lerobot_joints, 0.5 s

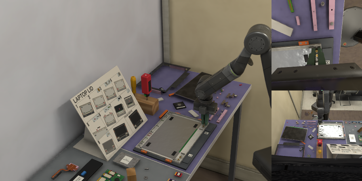R joints -46 34 100 0 46 98, 400 259 31, 0 0 -100, -79 -62 0, 6. Torso joints 428. Base. Camera -906 1013 1142, 82 -25 -52, -33 -94 -7
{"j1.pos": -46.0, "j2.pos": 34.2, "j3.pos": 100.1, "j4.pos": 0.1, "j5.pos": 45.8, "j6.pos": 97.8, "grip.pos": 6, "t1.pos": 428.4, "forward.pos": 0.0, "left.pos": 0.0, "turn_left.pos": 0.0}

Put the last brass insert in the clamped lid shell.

{"j1.pos": -46.2, "j2.pos": 33.9, "j3.pos": 99.9, "j4.pos": 0.2, "j5.pos": 46.4, "j6.pos": 98.0, "grip.pos": 12, "t1.pos": 428.3, "forward.pos": 0.0, "left.pos": 0.0, "turn_left.pos": 0.0}
